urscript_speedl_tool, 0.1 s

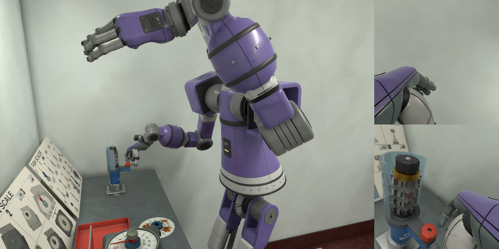R -293 527 1303, -24 95 -20, -65 0 76, 18, tips 16 24 107, 17 70 107, 7 43 74, -10 41 66. L -157 -29 610, -66 40 63, 68 -3 73, 96, tips 15 12 123, 21 -106 124, 4 -106 125, -13 -107 122. Base. Camera 648, 0 24 97, 100 1 0

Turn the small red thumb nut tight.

speedl(in_tool([0.072, -0.003, 0.023, 0.00, 0.00, 0.00]), a=5) # right
rq_move(209) # right
set_thumb([0.000, 0.000, 0.000]) # right
set_index([0.000, 0.000, 0.000]) # right
set_middle([0.000, 0.000, 0.000]) # right
set_ring([0.000, 0.000, 0.000]) # right
speedl(in_tool([0.000, 0.000, 0.000, 0.00, 0.00, 0.00]), a=5) # left
rq_move(0) # left
set_thumb([0.000, 0.000, 0.000]) # left
set_index([0.000, 0.000, 0.000]) # left
set_middle([0.000, 0.000, 0.000]) # left
set_ring([0.000, 0.000, 0.000]) # left
set_base([0.000, 0.000, 0.00])
